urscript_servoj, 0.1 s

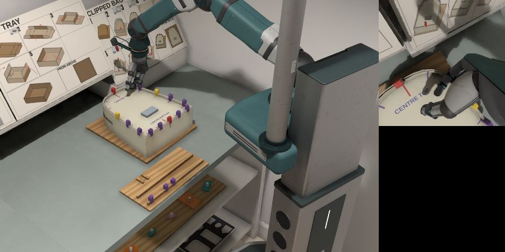R joints -18 58 72 49 76, 627 226 912, -31 51 -80, 43 -68 -60, 15, tips 21 8 125, 20 38 111, 6 38 61. Torso joints 717. Base. Camera -830 993 1979, 65 -46 -60, -57 -82 1
servoj([-0.3205, 1.0157, 1.2605, 0.8596, 1.3319])
rq_move(216)
set_thumb([0.021, 0.008, 0.125])
set_index([0.020, 0.038, 0.111])
set_middle([0.006, 0.038, 0.061])
set_torso([0.717])
set_base([0.000, 0.000, 0.0000])

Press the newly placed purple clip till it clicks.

servoj([-0.3238, 1.0087, 1.2720, 0.8596, 1.3358])
rq_move(213)
set_thumb([0.021, 0.007, 0.125])
set_middle([0.005, 0.040, 0.062])
set_base([0.000, 0.000, 0.0001])
